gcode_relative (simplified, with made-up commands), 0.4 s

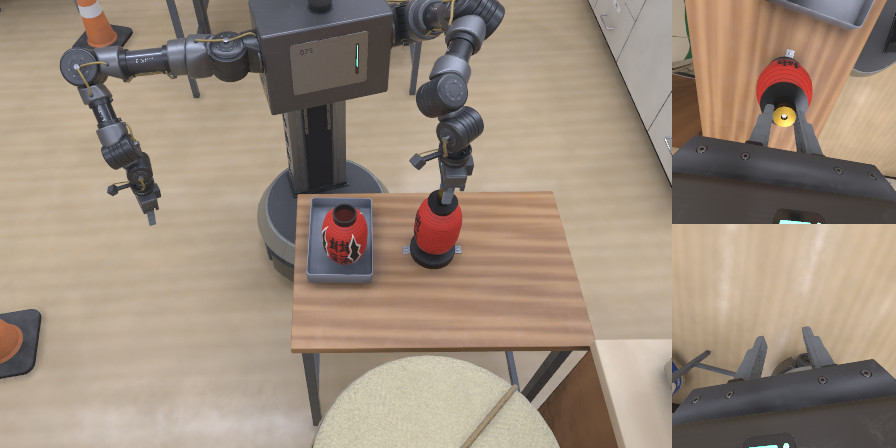R 162 -607 609, 3 -14 -99, -97 -25 0, 50. L 611 147 987, 0 0 -100, -96 26 0, 29. Base. Camera 1347 -316 2032, -56 15 -81, 28 96 -1

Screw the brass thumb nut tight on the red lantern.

T2 G91 G1 X0.7 Y-0.2 Z-0.1 A0.0 B-0.1 C-21.2 S56.0
